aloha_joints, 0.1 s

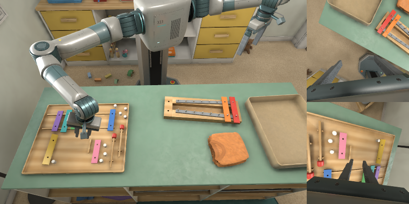R joints 113 74 -117 99 -100 100 47, 495 -631 872, -15 -34 -93, -38 -85 37, 38. L joints 110 65 -81 127 -67 106 -100, 432 332 1026, 0 0 -100, 24 -97 0, 128. Torso joints 589. Base. Camera 960 -454 1658, -53 22 -82, 40 92 -1
[1.918, 1.128, -1.414, 2.209, -1.166, 1.846, -1.750, 1.00, 1.968, 1.299, -2.041, 1.729, -1.745, 1.743, 0.815, 0.29, 0.589, 0.000, 0.000, 0.000]

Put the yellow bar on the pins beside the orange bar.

[1.918, 1.128, -1.414, 2.209, -1.166, 1.846, -1.749, 1.00, 1.979, 1.385, -2.012, 1.632, -1.729, 1.693, 0.638, 0.05, 0.589, 0.000, 0.000, 0.000]
